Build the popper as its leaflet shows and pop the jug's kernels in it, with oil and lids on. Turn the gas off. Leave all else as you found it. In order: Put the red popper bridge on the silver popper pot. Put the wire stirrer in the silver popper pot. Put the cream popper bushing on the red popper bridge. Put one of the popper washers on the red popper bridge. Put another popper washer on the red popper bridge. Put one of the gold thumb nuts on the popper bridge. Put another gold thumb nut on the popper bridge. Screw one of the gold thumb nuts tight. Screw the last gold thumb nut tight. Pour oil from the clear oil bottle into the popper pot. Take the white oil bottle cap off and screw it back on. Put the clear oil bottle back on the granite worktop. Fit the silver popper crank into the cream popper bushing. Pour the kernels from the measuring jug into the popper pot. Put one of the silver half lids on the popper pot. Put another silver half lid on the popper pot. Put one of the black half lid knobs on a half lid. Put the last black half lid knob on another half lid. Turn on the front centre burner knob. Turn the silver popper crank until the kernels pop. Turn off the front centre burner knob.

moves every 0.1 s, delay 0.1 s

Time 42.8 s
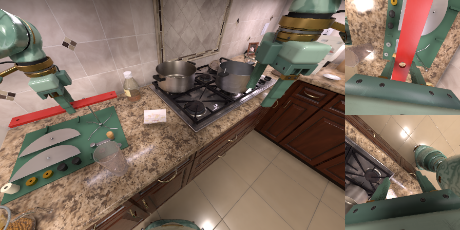C545 R553550312500600500499500400070e612515275 L414573322499600501449499586040e370530268 E500545

L552493479499516499500
L546489481499526499500
L536486485499532500500
L527486488500533500500
L516491493500522499500
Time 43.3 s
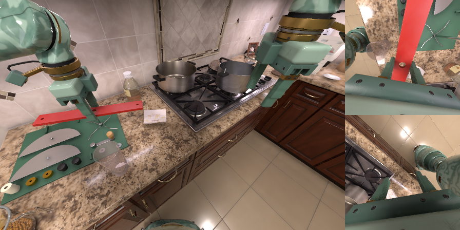C545 R553550312500600500499500400070e612515275 L437568313499600500487500599040e377525276 E500545

L506496497
hold
L500499500500500500500
hold
R501496499e499494498 L500495499e500494498
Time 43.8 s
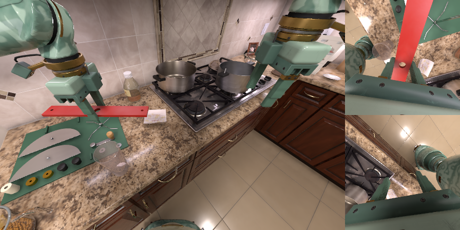C545 R553550312499600500499500400070e612515275 L440566312500600500500500600040e378525277 E500545

R500489499e499485496 L500488498e501485496
R500480498e498477494 L500480498e501477495
R500475497e497473494 L500474498e502473495
R500473498e497473494 L500472499501500500500e502473495
R500476500e497475496 L500475500e502475496
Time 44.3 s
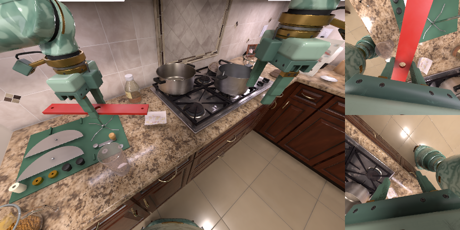C545 R553549314499600500499500400070e611510274 L440565314500600500500500600040e379521277 E500545

R500478500e498476496 L500478500e502476497
R500478500e498476497 L500478500e502476497
R500477500e498476497 L500477499e502475497
R500477499e498476497 L500476499e502475497
R500478499e498476497 L500477500e502476497
